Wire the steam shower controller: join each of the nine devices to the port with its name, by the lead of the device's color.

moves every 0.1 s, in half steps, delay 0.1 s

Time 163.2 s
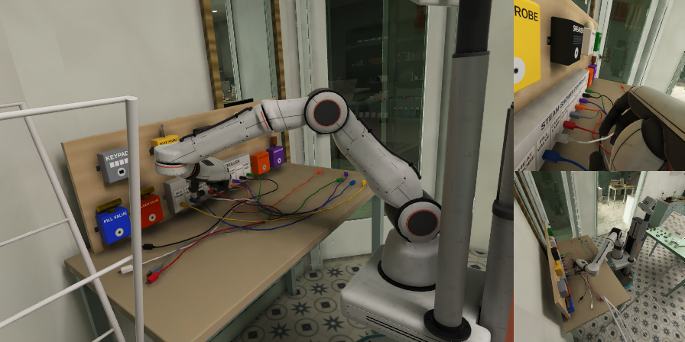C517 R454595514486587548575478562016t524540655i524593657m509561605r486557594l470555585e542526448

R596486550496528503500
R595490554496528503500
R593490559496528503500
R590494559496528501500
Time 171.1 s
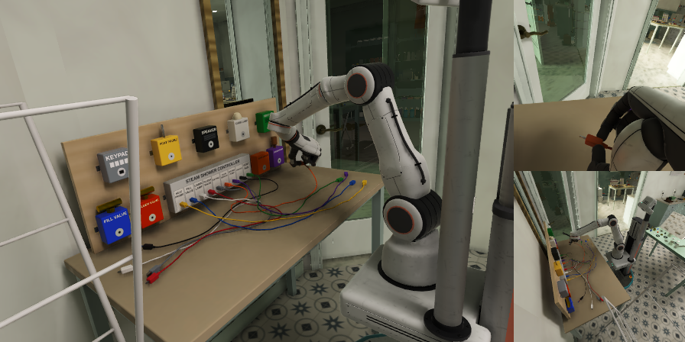C517 R539605590485590541594500534000t524552654i526581656m509564589r485561580l469560572e575516468

R462500493500462502500
R462502495498462502500
R461504498500462502500
R460504504500462502500
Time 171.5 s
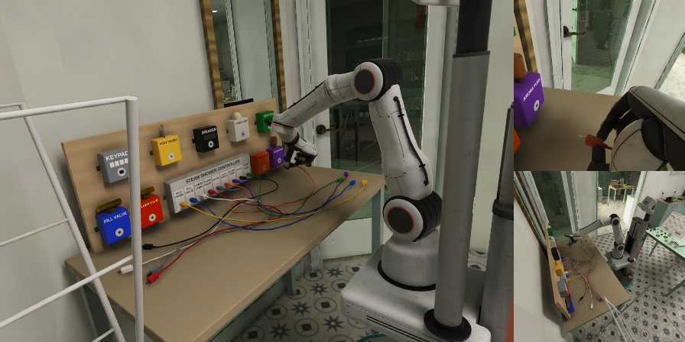C517 R529606589475591534580500560000t524552654i526581656m509564589r485561580l469560572e577514464

R451508512500464500500
R443512522500468502500
R446514527500478502500
R459512529
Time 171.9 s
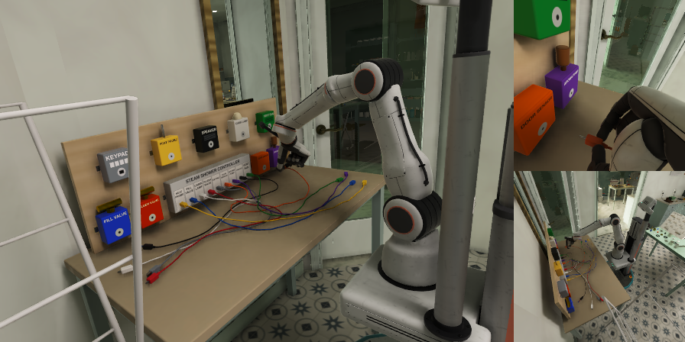C517 R517608592467591527563500578000t524552654i526581656m509564589r485561580l469560572e575515468

R477504519
hold
R502496500t502511496i502489495
Rt501507498i501493497r500501499
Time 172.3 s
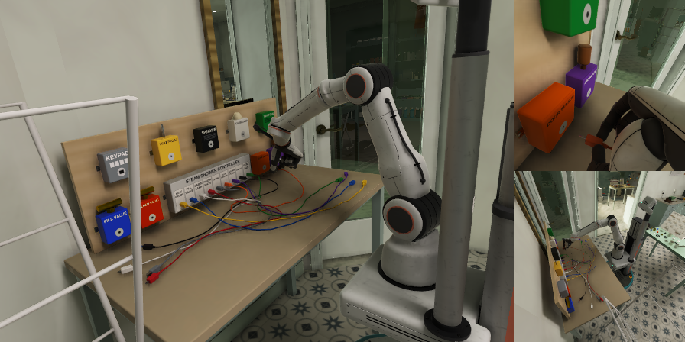C517 R513609595466591526561500579000t524552654i526581656m509564589r485561580l469560572e573517470

Rt501505498i501494497
hold
R502498500
hold
R502498500
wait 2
R495498505503498504500
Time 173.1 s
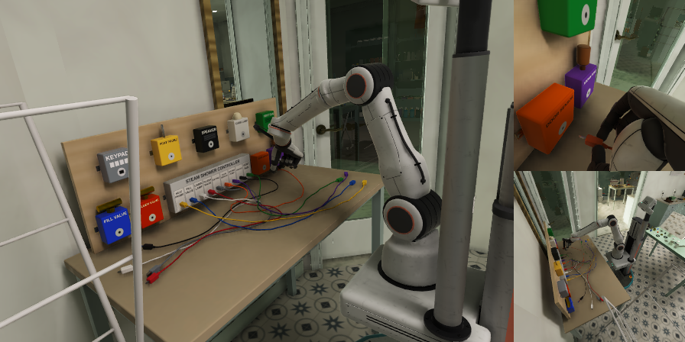C517 R513609596466590526561500579000t524551654i526581657m509564589r486561579l469560572e573517470

R488498511507498507500
R484498513508498511500
R484498511509498513500
R486500511508500511500t502506498
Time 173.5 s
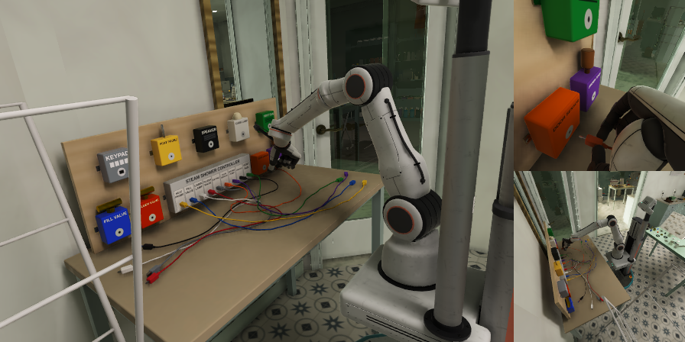C517 R509609599460586531560500580000t524551654i526581657m509564589r486561579l469560572e573517471

R487500509508500509500t502505498
R489498506
R491496506
R491496508
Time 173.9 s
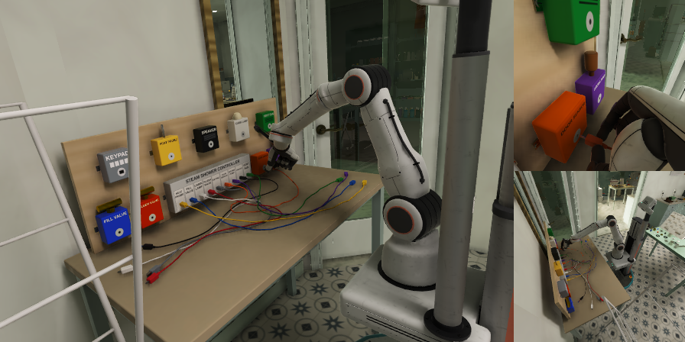C517 R506609601457584533560499580000t525551654i526581657m509564589r486561579l469560572e572518472

R493498506
R495498503
Rt502507498i501493497
Rt502508497i501492496
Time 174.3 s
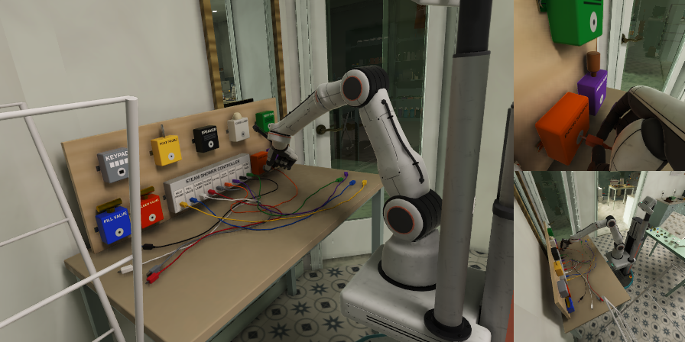C517 R506609602457584534560499580000t524551654i526581656m509564589r486561579l469560572e571518473

Rt503510497i502491496
Rt503513495i502488494r500500501
R493496504t504519491i504482490m500500501
R487498507t504519491i504481489
R484498509t505519491i501480488r500500499
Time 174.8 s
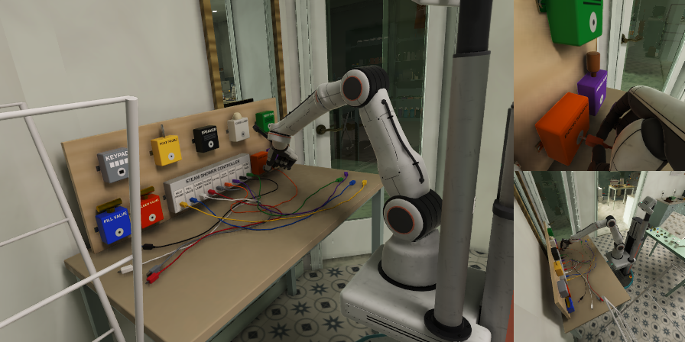C517 R506609602457584534560499580000t523552653i531581657m509564589r486561580l469560572e571519474

R484498509m500500499
R487498507t506517492i502483490
R487496507t506519491i502481489
hold
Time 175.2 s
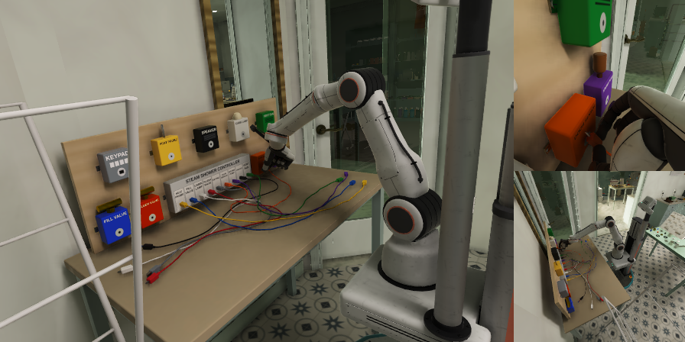C517 R503609604457584534560499580000t523552654i531580656m509564589r486561579l469560572e569520475

hold
Ri504482490
hold
Rt504515493i503486493
R500498500t501505498i501495498
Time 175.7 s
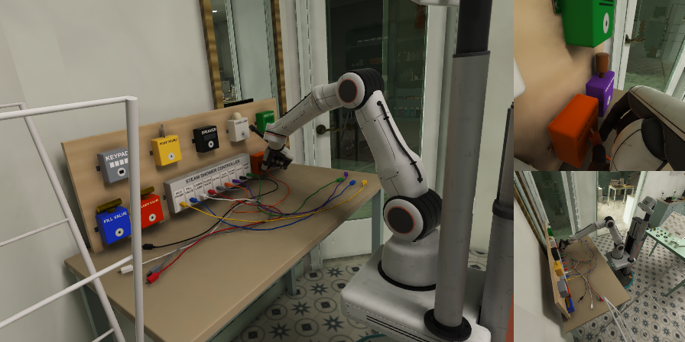C517 R502609604456583534560499580000t524552654i526580656m509564589r486561579l469560572e569520476

Rt500499500i500501500
Rt500499500
R502498500t500499500i499501500
R507500496497502496500t501498500i500502500
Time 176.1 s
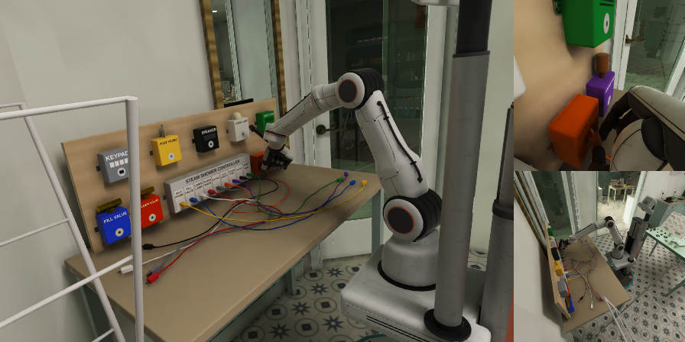C517 R502609604457584534560499580002t523550654i526582656m509564589r486561579l469560572e569520476

R513502493494504493500t500494501i499506500m500499503r500499502l500499502
R513504491492508489500t501493501i499507500m500499508l500500504
R514502491489508488500t500497500i499504500m500499508r500497508l500498505
R514504491490506490500i500501500m500500509r500498506l501497508
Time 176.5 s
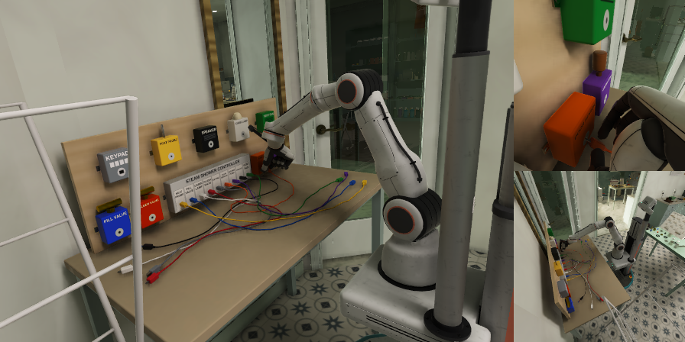C517 R504610603463587531563499577011t524544655i525589656m509563595r486560582l468559575e568521476

R513504493492506491500m500499508
Rm500498505r500500503l501500502
R502498498m499500503r500500503l501500502
Rm499501502r500500503
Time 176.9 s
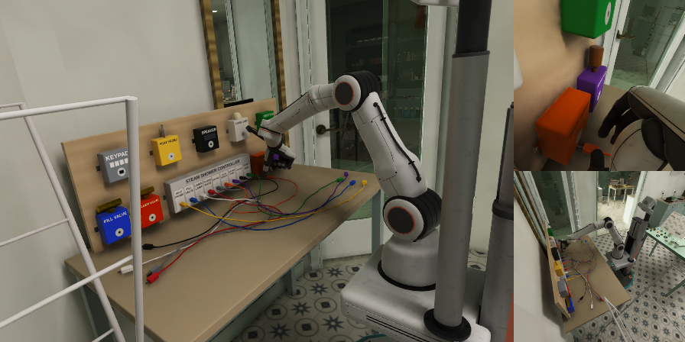C517 R506611602468590528566500575010t524544655i525589656m509561603r486558589l469557581e567521477

Rr500500503
Rt500503500i500497500r500499504l500499502
Rt500505500i500495500m500500501
hold
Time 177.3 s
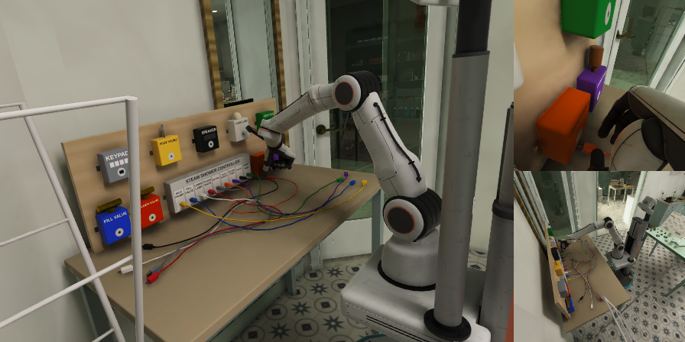C517 R506611602468590528566500575006t524547655i525587657m509562605r486557594l469555585e567521477

Rt501503500i501495500
Ri501495500
Rt500502500i500495500
Rt500503500i500495500
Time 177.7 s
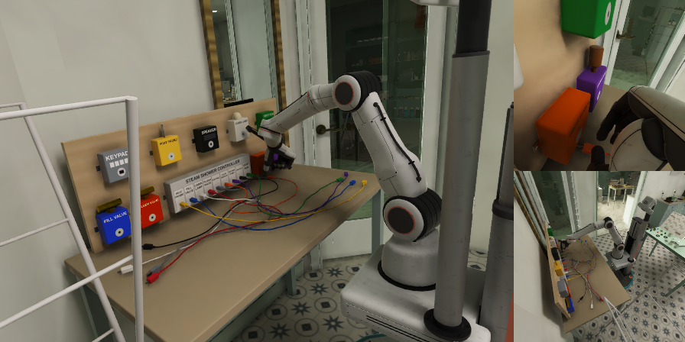C517 R506611602468590528566500575000t525550655i526582657m509562605r486557594l469555585e567521477

Rt500504500i501495500
Rt500504500i501494500
Rt500504500i501495500
Rt500504500i500497499
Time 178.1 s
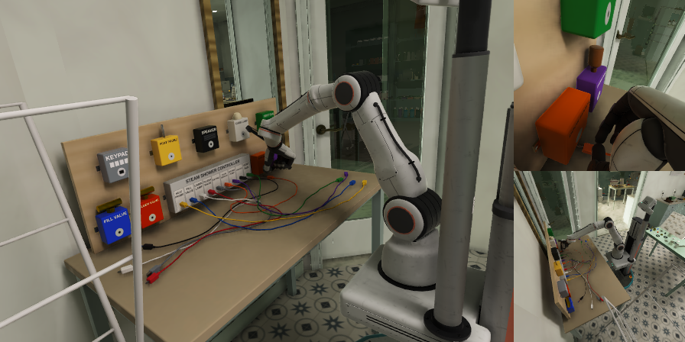C517 R506611602468590528566500575000t525555655i527575658m509562605r486557594l469555585e567521477

Rt500504500
Rt500500499i500498499
R502498498t500501498i500496498m500500498r500501498l501501498
R500500498m500500496r500500496l501501496
R498500498t500502499m500500495r500500496
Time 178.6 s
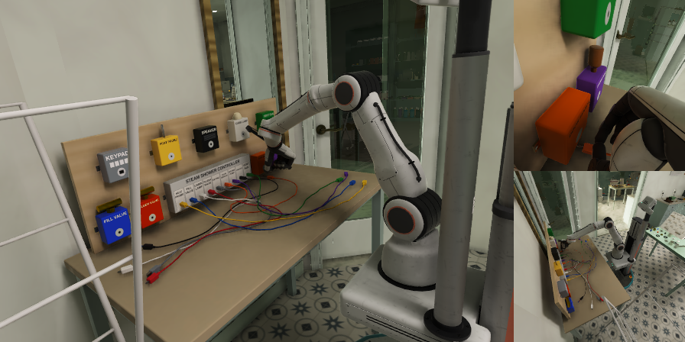C517 R506611601468590528566500575000t524556654i527574657m509562604r486557593l470556584e567521477

R494498501m500500496r500500496l500500496
R493498504m500500496r500501497l500501497
R493498506r499501497
Ri501498499r499501498
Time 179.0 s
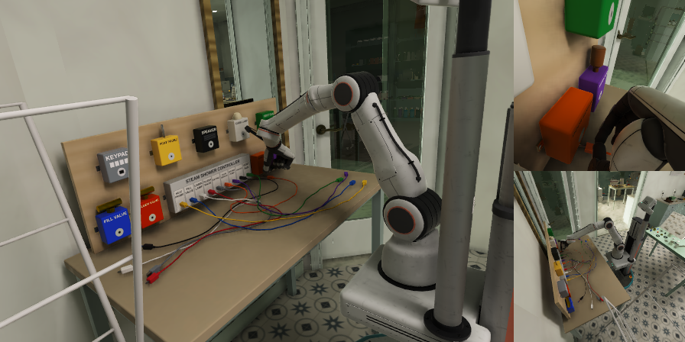C517 R505611602468591528566500575000t524556654i527573656m509562598r486558588l470557579e566522478

R500498500
hold
Rt500501499m500500499
R500498500
R496498499
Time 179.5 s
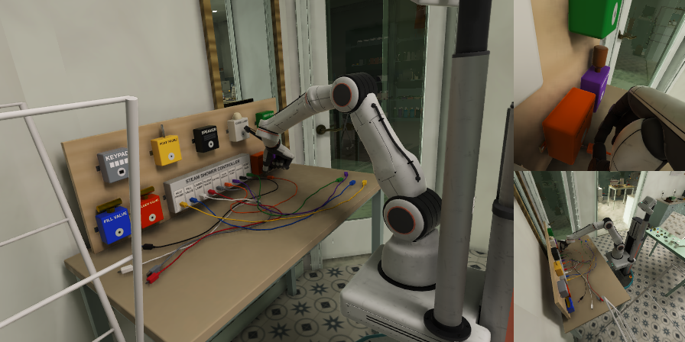C517 R505611602468590528566500575000t524556654i527573656m509562597r486558586l469557578e566522478

R492498500
R494498499i500499499
R498498500
hold
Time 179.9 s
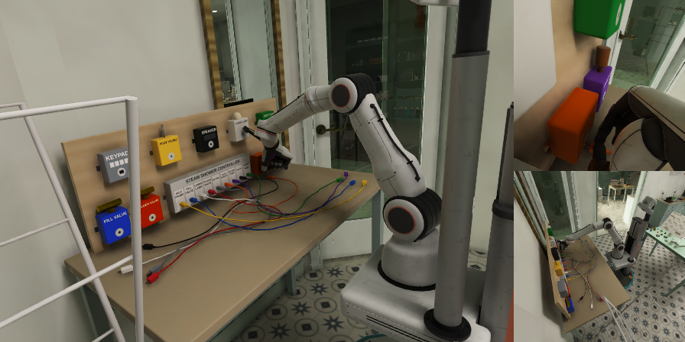C517 R503612603468591528566500575000t524555654i527573656m509562597r486558586l469557578e565523479

hold
hold
R498496500
R496498503
R496498503
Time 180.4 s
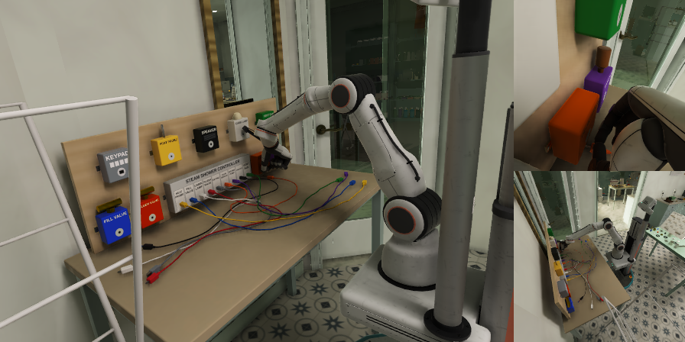C517 R503611603468590528566500575000t524556654i527574656m509562597r486558586l469557578e565523479

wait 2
Rt501502500i500498500
hold
Rt500502500i500498499
hold
R500498498
R499498496
